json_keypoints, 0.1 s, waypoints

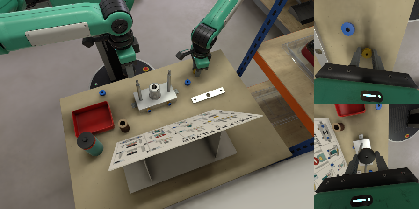R 463 30 213, 1 -1 -100, -100 -1 -1, 45. L 434 327 17, 1 1 -100, -99 17 -1, 29. Base. Camera 888 -3 745, -44 13 -89, 34 94 -3
{"right": {"points": [462.5, 30.8, 332.5, 495.4, 30.0, 212.7, 430.8, 29.2, 212.4]}, "left": {"points": [433.2, 326.9, 137.2, 409.9, 331.6, 17.0, 458.4, 323.3, 17.4]}, "base": [0.0, 0.0, 0.000]}

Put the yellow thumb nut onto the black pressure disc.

{"right": {"points": [470.0, 52.7, 334.5, 497.8, 52.0, 214.5, 442.9, 51.4, 214.4]}, "left": {"points": [433.3, 327.3, 136.8, 424.5, 329.6, 16.7, 444.2, 326.1, 16.8]}, "base": [0.3, 0.0, 0.000]}
